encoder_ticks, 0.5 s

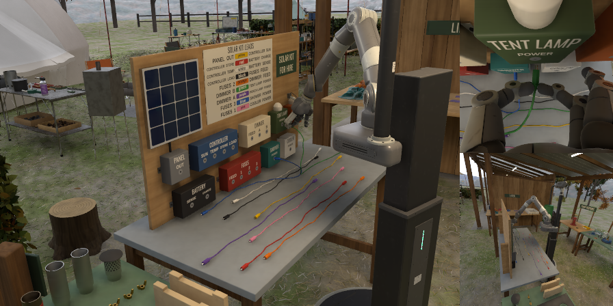R joints 36 41 23 107 11 10 40, 698 -128 217, 49 12 -86, 22 -97 0, 5, tips 0 -17 159, 30 95 176, 0 12 161, -30 109 170. Torso joints 898. Base. Camera -923 1364 851, 78 -53 -33, -57 -82 -4
2455,2520,2306,3263,2168,2166,2505,5,0,-17,159,30,95,176,0,12,161,-30,109,170,898,0,0,2048

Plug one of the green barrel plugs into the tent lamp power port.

2432,2521,2289,3246,2163,2181,2509,0,0,-2,150,30,95,176,0,-10,147,-30,109,169,898,0,0,2048
